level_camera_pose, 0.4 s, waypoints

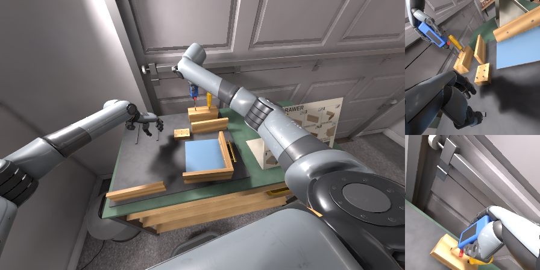R -55 388 682, 5 100 1, -18 0 98, 36, tips 16 23 123, 26 74 125, 6 78 124, -15 69 121. L -255 531 493, 0 100 0, -73 0 -68, 40, tips 17 -18 123, 26 -75 125, 6 -75 125, -15 -75 121. Base. Camera 634, 0 75 66, 100 0 0
R486597420505600501482500598036t500500500i500500500m500500500r500500500 L436633373500600500427500432040t500500500i500500500m500500500r500500500 B500500500

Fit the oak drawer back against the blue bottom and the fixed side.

R472594390506600502457501590021t507545479i497470490m500485496 Lm500499500
